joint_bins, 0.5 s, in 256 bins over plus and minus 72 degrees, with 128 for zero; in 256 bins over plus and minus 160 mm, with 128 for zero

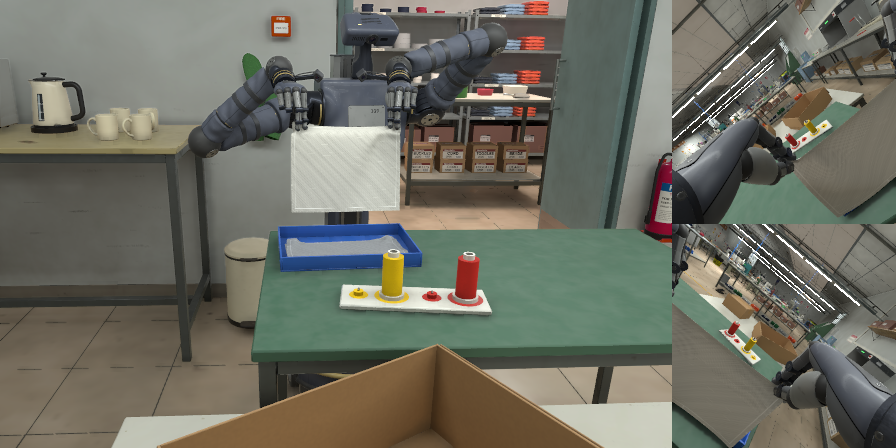R joints 54 63 -15 134 55 -89 43, 495 -283 277, 46 3 -89, 88 5 46, 0, tips 15 40 125, 25 49 125, 6 49 126, -10 43 56, -22 42 51. L joints 134 19 -109 116 58 -63 98, 521 -49 280, 44 -13 -89, -85 25 -46, 0, tips 15 -40 125, 24 -49 125, 7 -49 126, -10 -43 56, -22 -42 51. Torso joints 572. Base. Camera 1841 -517 465, -92 22 -31, 23 97 1

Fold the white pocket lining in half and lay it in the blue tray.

115 138 141 129 135 137 126 0 128 128 128 128 128 128 128 128 128 128 128 128 128 128 128 128 122 131 126 129 124 132 0 128 128 128 128 128 128 128 128 128 128 128 128 128 128 128 128 128 128 128
